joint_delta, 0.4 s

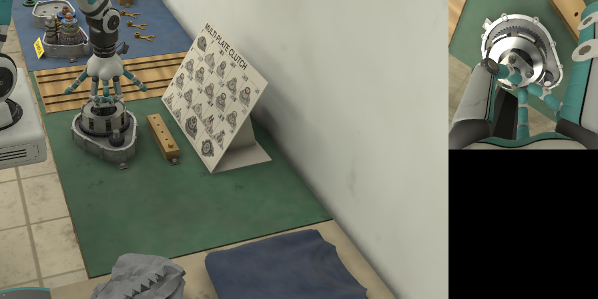R joints -35 18 131 5 30 132, 375 234 938, -1 5 -100, -21 -98 -4, 16, tips 0 -17 132, 108 -35 133, 9 12 132, -10 13 132, -106 -34 136. Torso joints 724. Base. Camera 62 -1268 1859, 34 74 -58, 92 -38 6

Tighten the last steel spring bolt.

R481482530480469256499t500500500i504499496m500500500r500500500l493498494 B500500500
